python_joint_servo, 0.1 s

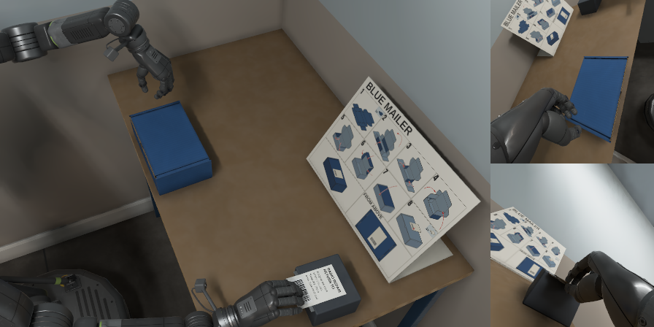R joints 25 22 4 52 -12 25 31, 659 -443 940, 90 -7 -43, 43 -3 90, 0, tips 15 40 124, 21 53 125, 4 54 125, -13 51 122, -28 51 110. L joints 62 34 -46 82 63 -89 -5, 542 203 1032, -20 16 -97, -75 61 26, 21, tips 15 -29 124, 21 -64 125, 4 -65 125, -13 -65 122, -28 -68 109. Torso joints 386. Base. Camera 385 -799 1941, 25 57 -78, 92 -40 0
right.servo_j([0.437, 0.392, 0.068, 0.904, -0.209, 0.429, 0.539])
right.gripper.move(0.000)
right.move_thumb(0.015, 0.040, 0.124)
right.move_index(0.021, 0.053, 0.125)
right.move_middle(0.004, 0.054, 0.125)
right.move_ring(-0.013, 0.051, 0.122)
right.move_little(-0.028, 0.051, 0.110)
left.servo_j([1.082, 0.585, -0.809, 1.434, 1.106, -1.561, -0.084])
left.gripper.move(0.021)
left.move_thumb(0.015, -0.029, 0.124)
left.move_index(0.021, -0.064, 0.125)
left.move_middle(0.004, -0.065, 0.125)
left.move_ring(-0.013, -0.065, 0.122)
left.move_little(-0.028, -0.068, 0.109)
torso.move(0.386)
base.move(0.000, 0.000, 0.000)

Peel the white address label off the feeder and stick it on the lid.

right.servo_j([0.433, 0.396, 0.065, 0.922, -0.207, 0.414, 0.546])
right.move_thumb(0.016, 0.047, 0.122)
right.move_index(0.020, 0.049, 0.124)
right.move_middle(0.004, 0.051, 0.124)
right.move_ring(-0.013, 0.049, 0.121)
left.move_little(-0.028, -0.067, 0.109)
